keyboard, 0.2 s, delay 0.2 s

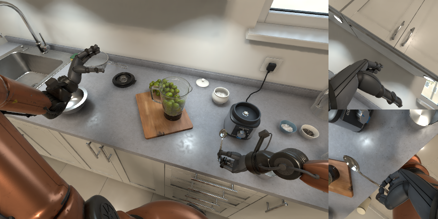R 187 550 264, -85 21 48, 19 98 -9, 0, tips 14 32 90, 16 41 90, 5 38 53, -8 36 47. L -224 309 496, 94 -13 31, 34 34 -88, 81, tips 13 10 103, 18 -89 104, 3 -89 105, -11 -90 102. Camera 659, 0 76 66, 100 0 0

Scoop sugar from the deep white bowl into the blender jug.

R> a5 r17 w26 k2 e7 j2
